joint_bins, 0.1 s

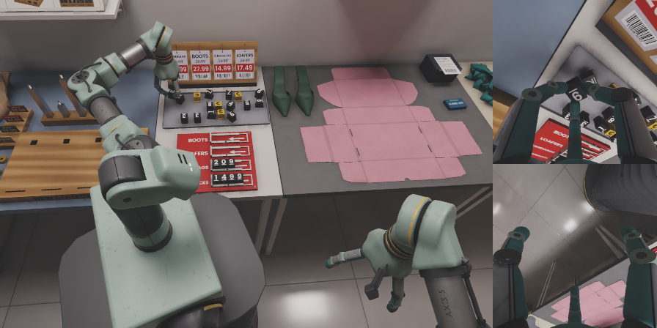R joints 105 41 -76 113 -120 136 116, 412 -184 255, 0 0 -100, 0 100 0, 142, tips 0 -82 147, 71 41 147, -71 41 147. L joints 111 111 -101 92 -140 123 -14, 195 691 75, 0 0 -100, 67 75 0, 27, tips 0 22 146, 18 -10 147, -19 -11 146. Torso joints 312. Base. Camera 76 -241 915, 25 50 -83, 92 -39 4

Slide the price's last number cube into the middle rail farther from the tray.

128 128 128 128 128 128 128 255 128 128 128 128 128 128 128 128 128 126 128 127 140 135 123 105 21 128 128 128 128 128 128 128 128 128 128 128 128 128
